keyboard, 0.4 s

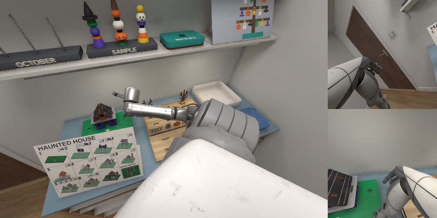R -243 619 568, -43 89 -11, 18 21 96, 57, tips 10 1 134, 17 101 136, 7 47 80, -11 43 71. L -583 528 -134, -39 89 25, 75 46 -47, 104, tips 9 10 133, 25 -112 135, 6 -113 135, -11 -113 131. Base. Head -58 47. Camera 1569, 0 73 68, 100 0 0

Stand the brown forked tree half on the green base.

R> d75 w15 i7 q12 l1 x21 thumb 2 13 0 index -1 -13 -1 L> d1
